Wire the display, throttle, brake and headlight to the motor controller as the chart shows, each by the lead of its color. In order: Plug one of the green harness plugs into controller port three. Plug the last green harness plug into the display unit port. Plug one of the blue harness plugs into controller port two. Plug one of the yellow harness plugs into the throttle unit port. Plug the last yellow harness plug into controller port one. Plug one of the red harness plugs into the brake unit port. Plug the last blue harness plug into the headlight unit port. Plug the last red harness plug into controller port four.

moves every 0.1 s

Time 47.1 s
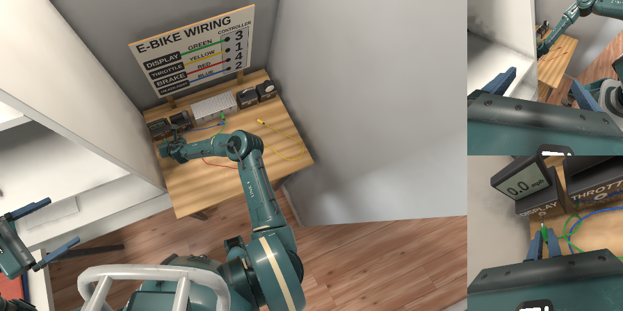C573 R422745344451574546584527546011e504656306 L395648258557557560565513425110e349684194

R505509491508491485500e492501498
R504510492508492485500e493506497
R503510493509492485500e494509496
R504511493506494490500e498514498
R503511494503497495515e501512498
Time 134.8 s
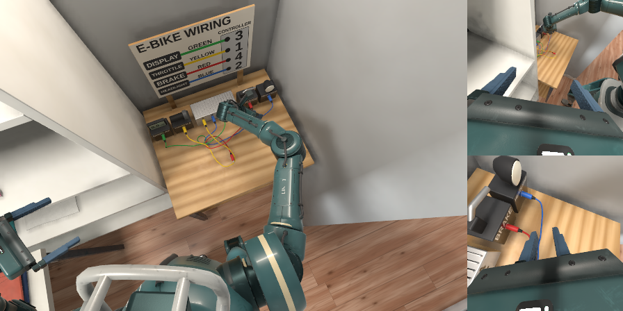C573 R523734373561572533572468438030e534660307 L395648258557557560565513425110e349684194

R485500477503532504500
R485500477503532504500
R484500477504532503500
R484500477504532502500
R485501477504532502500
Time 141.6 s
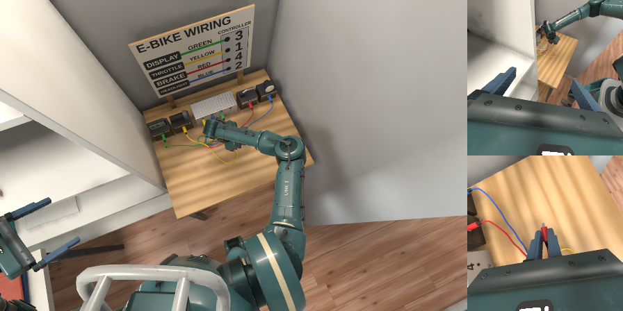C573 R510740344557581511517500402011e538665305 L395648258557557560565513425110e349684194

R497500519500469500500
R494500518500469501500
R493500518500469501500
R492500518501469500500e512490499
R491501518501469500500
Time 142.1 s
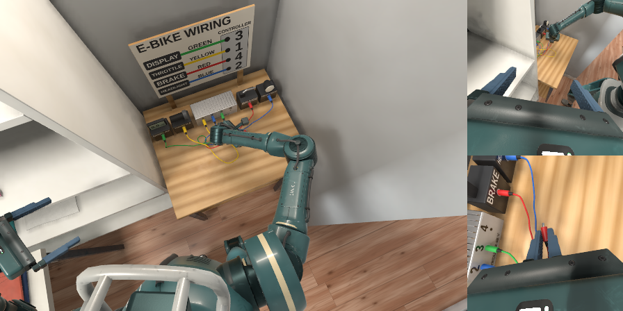C573 R507740354543581539567500426011e545661304 L395648258557557560565513425110e349684194

R490501517500469500500
R491501517500469500500
R491501517500469501500
R491502517500469501500
R491502517500469500500
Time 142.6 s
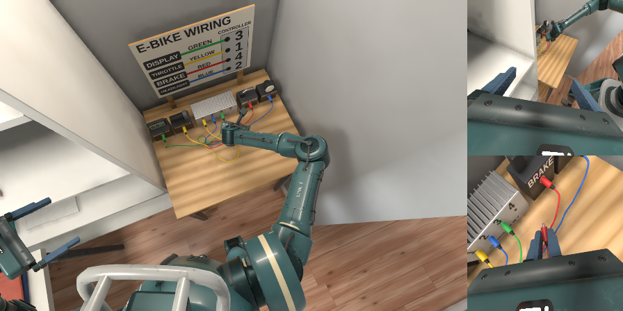C573 R502741364512581557598500480011e552658302 L395648258557557560565513425110e349684194

R492503517500469500500
R492504517500469500500
R491505516500470501500e499493502
R491506517500477500500e491495505
R492506517500485500500
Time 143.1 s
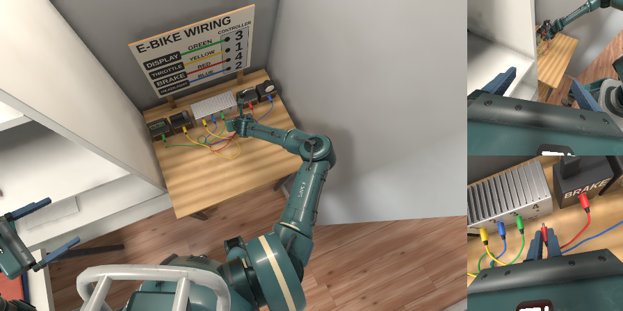C573 R498743373482581556595499531011e553655302 L395648258557557560565513425110e349684194

R495505510500492500500
R498501504
hold
hold
R500500500
hold
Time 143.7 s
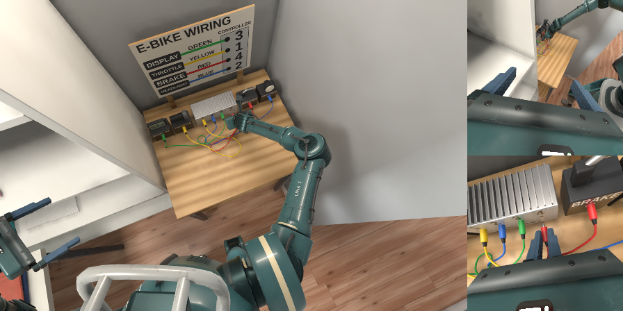C573 R496744376479581554593499538011e551656303 L395648258557557560565513425110e349684194

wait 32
R500500501
R499500503
R498500504
R497500505
R498500506
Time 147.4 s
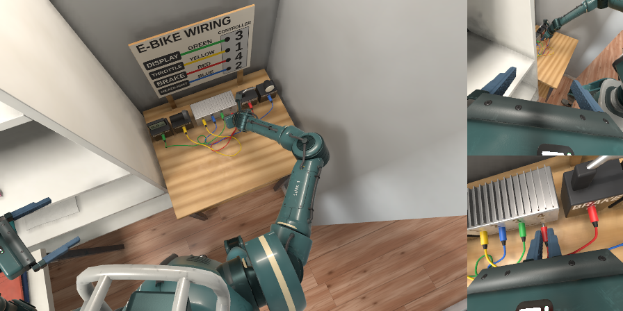C573 R496744377479581554593499538011e549656303 L395648258557557560565513425110e349684194

R498500505
R498500505
R498500505
R498500505
R497500506
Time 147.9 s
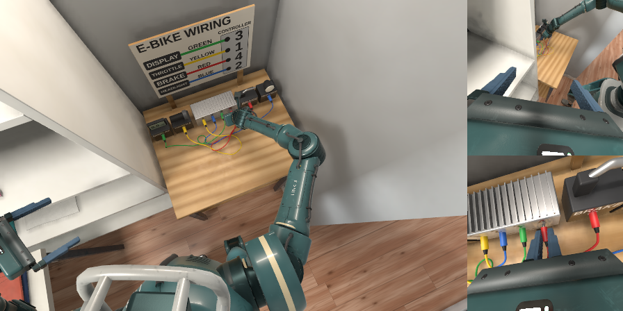C573 R495744380479581554593499538011e547656304 L395648257557557560565513425110e349684194

R497500507
R497500508500500501500
R496500509
R496500511
R496500510
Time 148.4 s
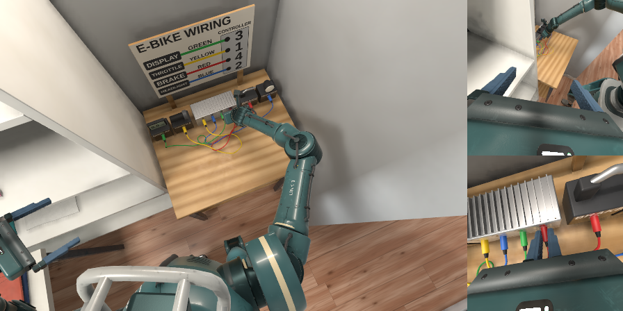C573 R494744381479582553593500538011e545657305 L395648257557557560565514425110e349684194

R500501501501500500500
hold
hold
hold
hold
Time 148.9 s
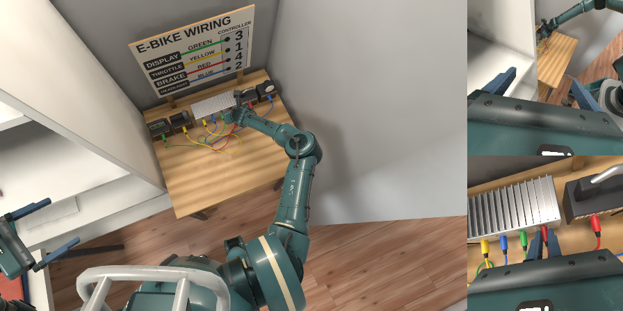C573 R494744381479582553593499538011e545657305 L395648257557557560565513425110e349684194

hold
R500500500501500501500
R501500498
hold
hold
hold
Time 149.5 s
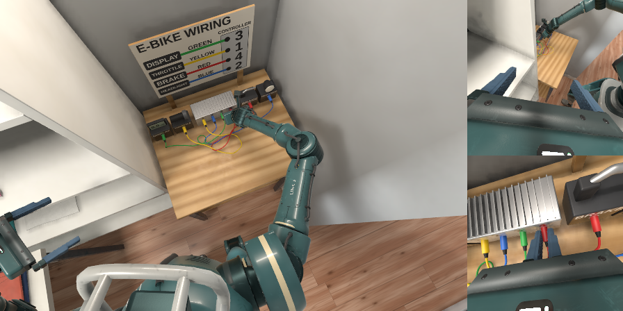C573 R494744381478581554593500538011e546657305 L395648258557557560565513425110e349684194

R500499500500500500500
hold
hold
hold
R500499499500500500519
hold
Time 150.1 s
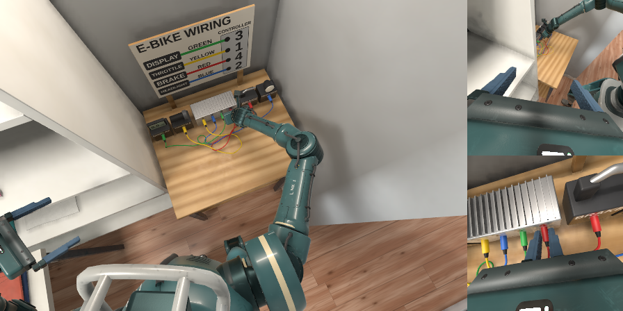C573 R494744381478581554593500538019e546657305 L395648258557557560565513425110e349684194

hold
hold
R501495497
R504481489501501500500
R505468480502503500500
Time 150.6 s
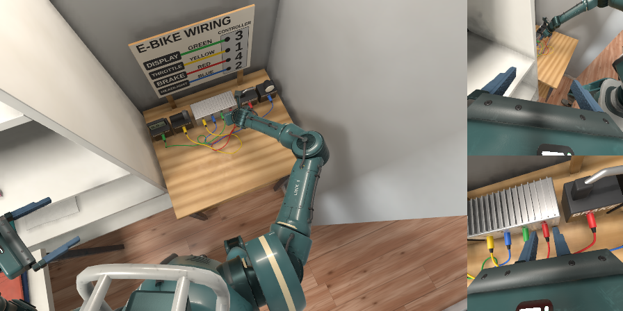C573 R495741379478581555593500537030e549654304 L395648258557557560565513425110e349684194

R502462471503505501500
R498462464505506502500
R496464461506507502500
R494466459506508501500
R493468457506508501500
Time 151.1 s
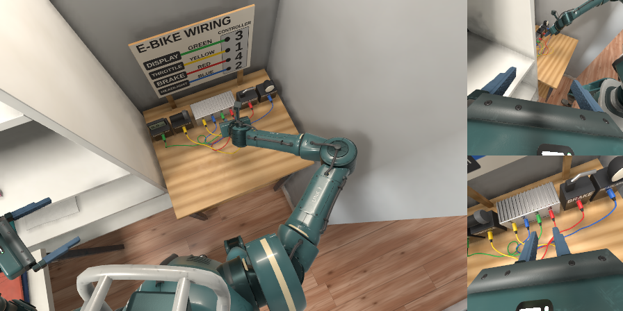C573 R493720358484575565597499525030e564648297 L395648258557557560565513425110e349684194

R492469456506508501500
R492470457506508501500
R493472460506507501500
R494477465504505501500
R496483474502504500500
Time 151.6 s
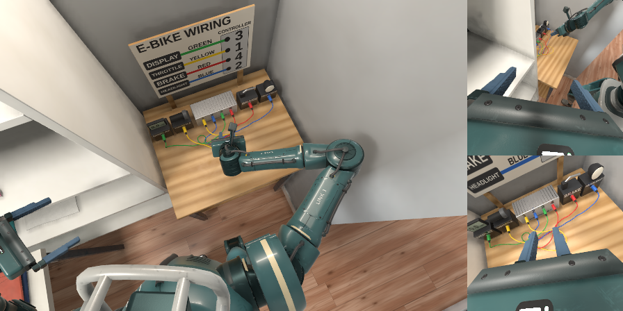C573 R489705338490567573599500514030e567647295 L395648258557557560565513425110e349684194

R497492487501502500500
hold
R500501500
hold
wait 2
R499500500
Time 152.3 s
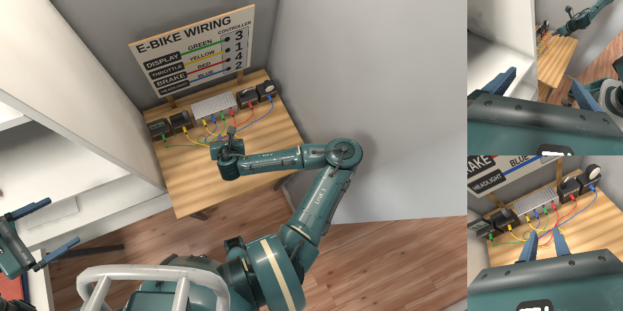C573 R489704336491567574599500513030e566647296 L395648258557557560565513425110e349684194

hold
R499500500
hold
hold
hold
